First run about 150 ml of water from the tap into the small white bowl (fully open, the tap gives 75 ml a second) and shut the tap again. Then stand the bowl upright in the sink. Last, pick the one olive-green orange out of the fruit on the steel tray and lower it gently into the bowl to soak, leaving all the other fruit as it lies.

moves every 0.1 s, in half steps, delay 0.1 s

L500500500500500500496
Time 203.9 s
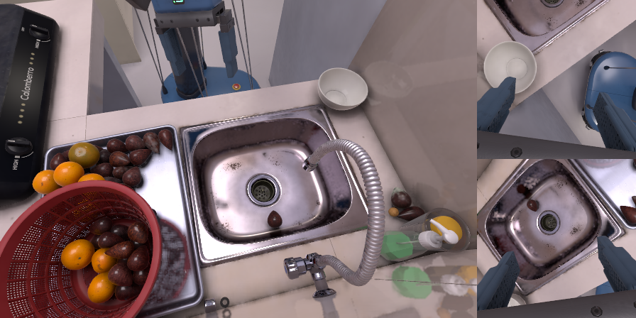C565 R488582331516593468407525526094e453550422 L558586400487593465417509554094e524549487

R504504495501508496500 L501506496498498499500
R509510484505518491496 L504518487496498499484
R515518471509530486500 L510540476493496496500
R521524460512542481492 L516562461487492494478
R528530450517558472500 L522586457482488490500
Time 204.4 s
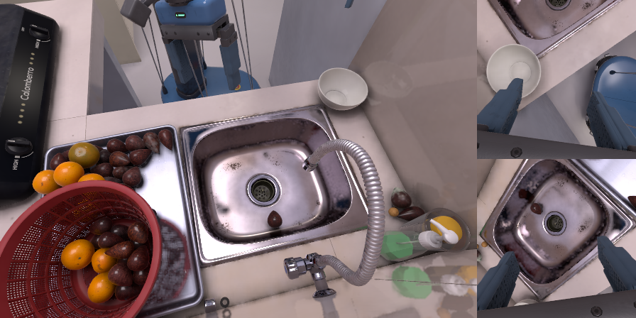C565 R491586326519593469416531544094e454550418 L559592396490591461415513552071e524549486

R534536437523574465488 L525604455479484487483
R536536432526582464500 L522606465478484485500
R534532431528584465496 L517596478479486485495
R532528432530586463500 L511572491485490487500
R529524434532586464496 L506546500490494491500
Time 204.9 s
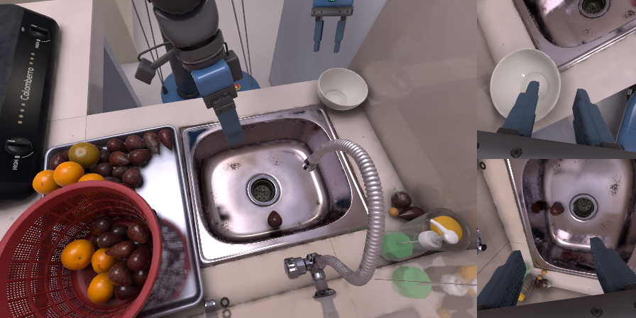C565 R501596306530592475489529595078e461550397 L565620386508583444412532536042e524549486

R527518433534584467500 L503524503494496494500
R525514434535584467496
R522512438537586468500 L500502500
R521508440539584470496
R519504439541584471500
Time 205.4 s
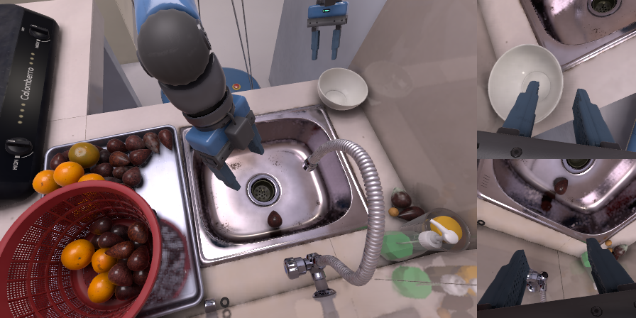C565 R508600288540589479567488573066e465544378 L566624387511581442413536533042e523549486

R517500440541584469496
R514498443543584469500
R511494445543582471496
R509490446544582472500
R505488449546582473496
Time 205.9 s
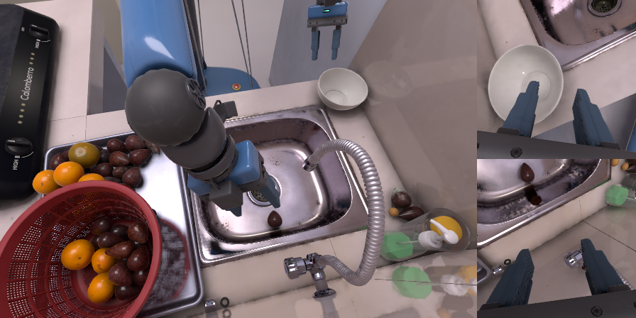C565 R512600272549585480586449492058e467534360 L566624386511581442413536533042e523549486

R505486451546582473500
R502484453548582473497
R501482456546574475500
R499482464541564477500
R498486474533552483500
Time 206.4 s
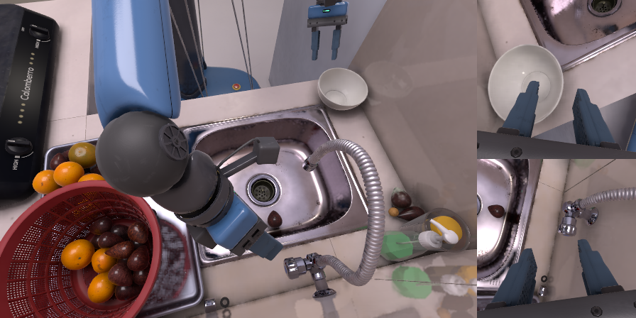C565 R513596260554581480545451425051e468524348 L566624386511581442413536533042e523549486

R498488480523540486500
R499492489513524492500
R499496496505508497500
hold
hold
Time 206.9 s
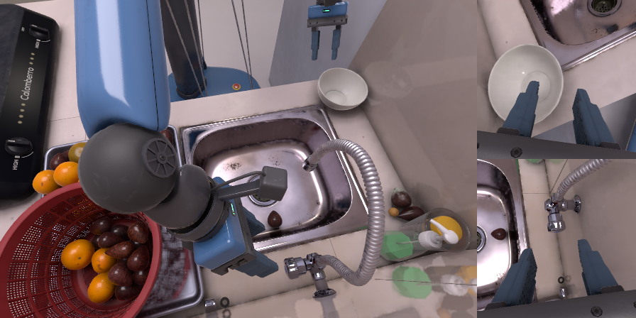C565 R512594256556580478519462410051e468519343 L566624387511581442413536533042e523549486

R500498500
L500498500
hold
Re500514506 Le499508502
hold
Re500522508 Le497514503
Re500526508 Le496518505
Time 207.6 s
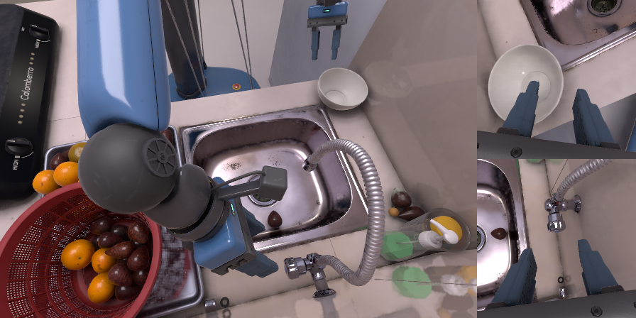C565 R512594256556580478520462410051e467522344 L566624386511581442413536533042e523551487

Re500528508 Le496520505
R500496500e500526508 Le497518503
Re500528508 Le496520505
Re498530506 Le496524505
Re498532506 Le496528505
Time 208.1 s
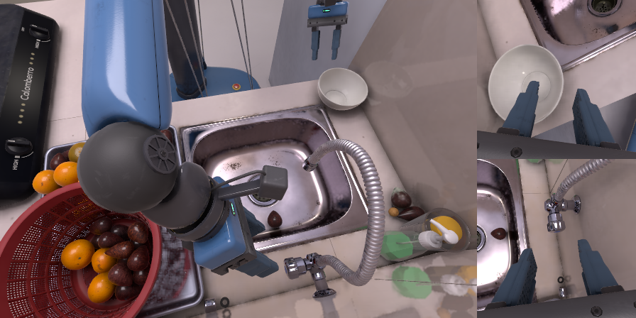C565 R512594256556580478520462410051e467530346 L566624386511581442413536533042e522557489

Re498534506 L500498500e496528505
Re498534506 Le496530505
Re499536504 Le496532505
Re499538504 Le499534504
Re499538502 Le499536504
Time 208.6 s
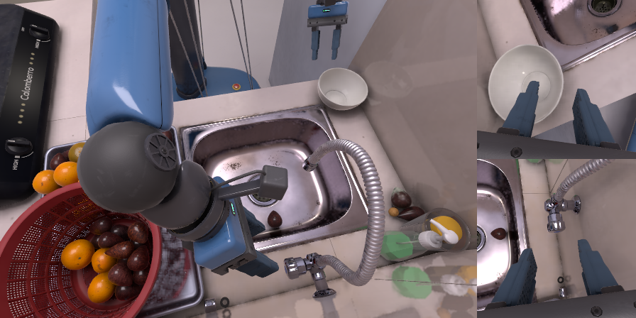C565 R512594256556580478520462410051e467538348 L566624386511581442413536533042e521564490

Re500538500 Le499536502
Re500538500 Le499538502
Re500538500 Le500540500
Re501538498 Le500540500
Re501536496 Le501540498
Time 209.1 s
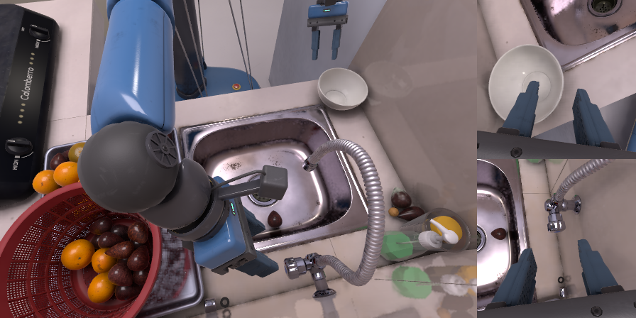C565 R512594257556580478520462410051e467551348 L566624386511581442413536533042e521576491

Re501536496 Le501540498
Re501536496 L500498500e501540496
Re502534494 Le501540496
Re500534494 Le504540495
Re500534494 Le504540493
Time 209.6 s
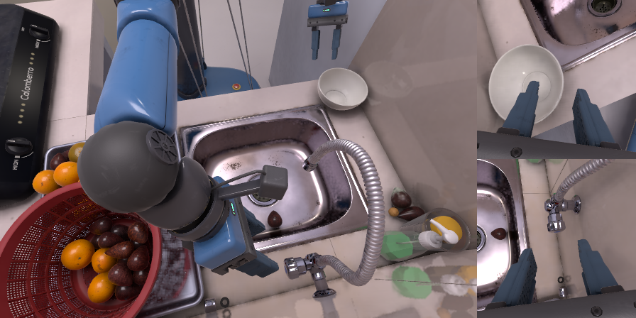C565 R512594256556580478520462410051e467559347 L566623387511581442413536533042e521585490

Re500532492 Le504540493
R500498500e500530492 Le505538491
Re500530492 Le505538491
Re501530490 Le505538491
Re501530490 Le505538489
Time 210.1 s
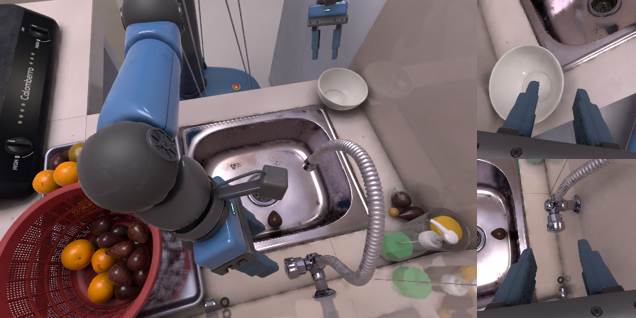C565 R512594256556580478520462410051e467570345 L566623386511581442413536533042e522598488

Re501528490 Le506538487
Re501528490 Le506538487
R500500500e501528490 Le509538486
Re502528488 Le509538486
Re502526488 Le509536484
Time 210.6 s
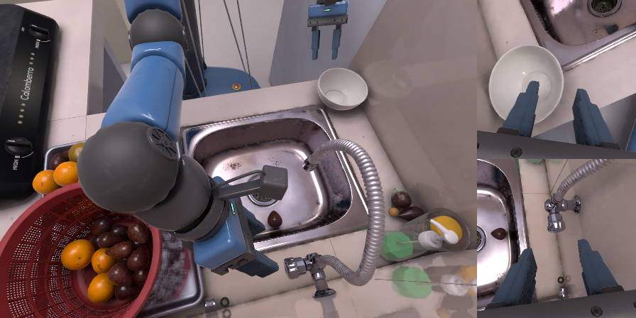C565 R512594256556580478520462410051e468577342 L566623387511581442413536533042e524607485

Re502526488 Le509536484
Re502526488 Le510536482
Re502524488 Le510536480
Re502524488 Le510534480
R500500500e502522488 Le510534480
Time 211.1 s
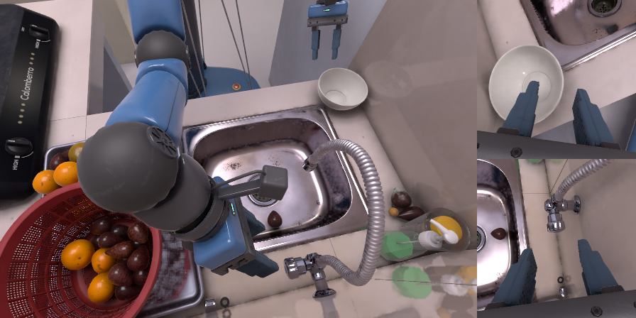C565 R512594256556580478520462410051e468584339 L566623386511581442413536533042e527617481

Re502522488 Le510532480
Re502522488 Le510532480
Re502520488 L500500500e511532478
Re502520488 Le511530478
Re501516490 Le510526480
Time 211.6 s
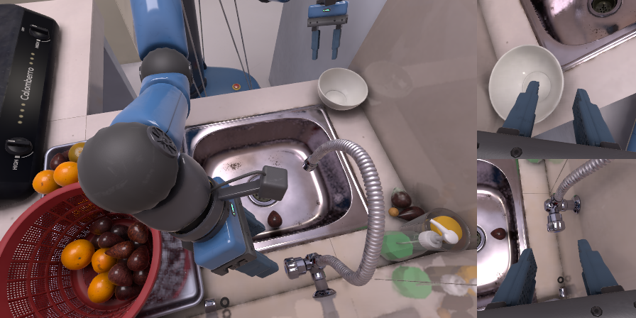C565 R512594256556580478520462410051e469590336 L566623387511581442413536533042e530627475

Re500514492 Le509520484
Re502512492 Le509518484
Re502512492 L500502500e507518485
Re502510494 Le506516487
Re502508494 Le505512489
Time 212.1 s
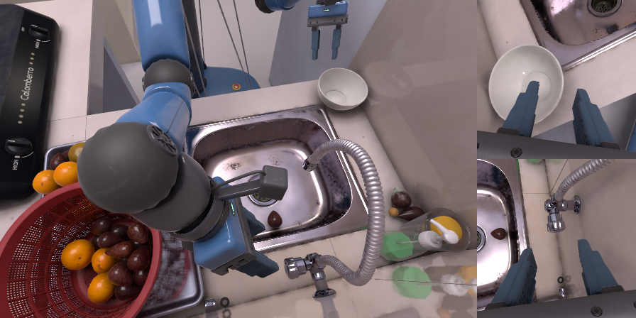C565 R512594256556580478520462410051e469594333 L566624386511581442413536533042e533633469

Re501508496 Le505512489
R500502500
Re501506498 Le504508493
hold
Re501506498 Le502508494
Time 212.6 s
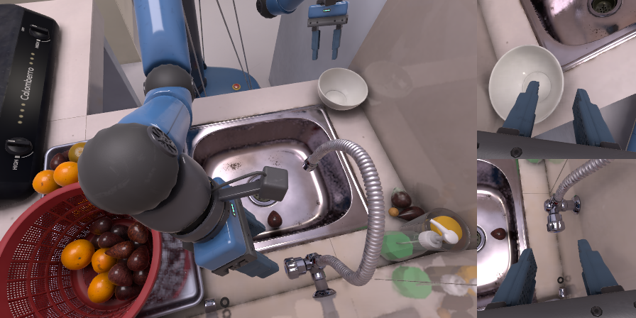C565 R512594256556580478520462410051e469596332 L566623386511581442413536533042e534635468

hold
R499500502
hold
hold
hold
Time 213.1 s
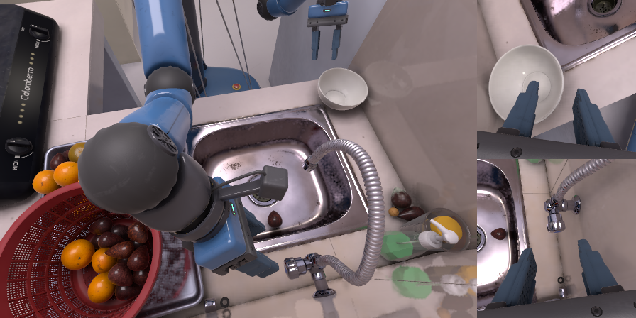C565 R512594256556580478520462410051e470596331 L566624386511581442413536533042e534636467

R508512496 L497514495
R517528493 L497532489
R529550486 L500554479
R541568482 L503570471500498500500
R548574480500502500500 L506570473
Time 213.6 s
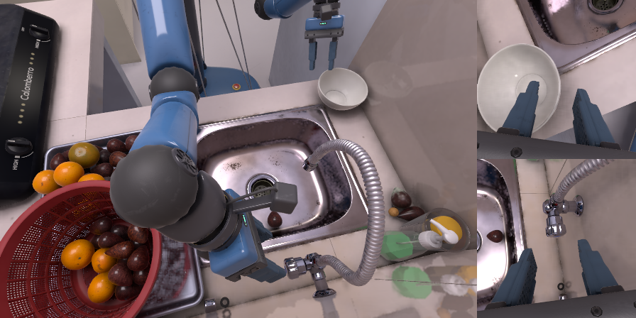C565 R519604253556580479520462410051e472599333 L566635382511581442413535533042e531638470

R544568480 L512560476
R536554486 L510546482
R526540489 L505532489
R521530492 L504516495
R516522495
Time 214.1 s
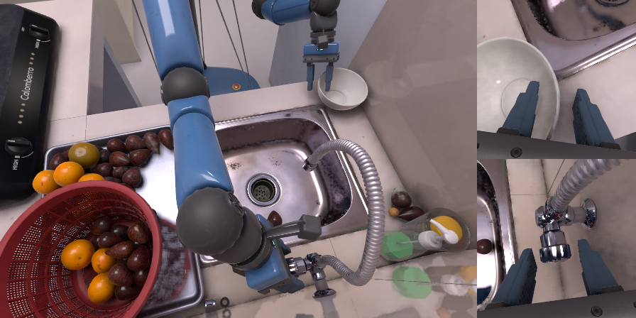C565 R528618250556580478519462410051e476600335 L568646378511581442412535533042e530639472

R509512497
hold
hold
R497498501
R497498501500500500469 L500500500500500500460
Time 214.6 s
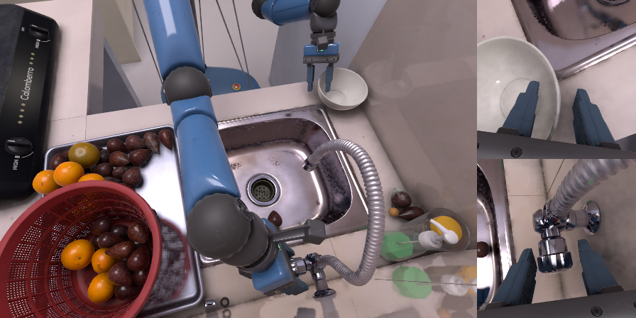C565 R529620249556580478519462410051e477600335 L568646377511581442412536533042e530639473

L500500500500500500460
L500500500500500500460
L500498500500500500462
hold
L498498499
